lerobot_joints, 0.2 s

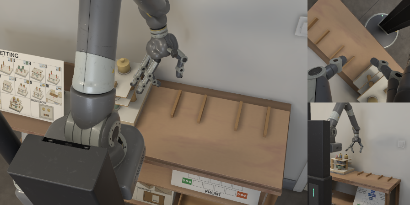R joints 6 25 0 118 -30 57 -140, 471 -92 334, -21 -18 -96, -65 76 0, 63, tips 0 -44 176, 30 124 157, 0 42 178, -30 125 157. Torso joints 932. Camera -404 -336 1302, 60 21 -77, 25 -97 -7
{"j1.pos": 5.5, "j2.pos": 25.4, "j3.pos": 0.4, "j4.pos": 117.6, "j5.pos": -30.4, "j6.pos": 57.5, "j7.pos": -139.9, "grip.pos": 41, "thumb_x.pos": 0.0, "thumb_y.pos": -44.5, "thumb_z.pos": 175.5, "index_x.pos": 30.3, "index_y.pos": 124.4, "index_z.pos": 157.3, "middle_x.pos": 0.0, "middle_y.pos": 42.0, "middle_z.pos": 178.2, "ring_x.pos": -30.3, "ring_y.pos": 124.7, "ring_z.pos": 157.1, "t1.pos": 931.8}

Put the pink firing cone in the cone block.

{"done": true}
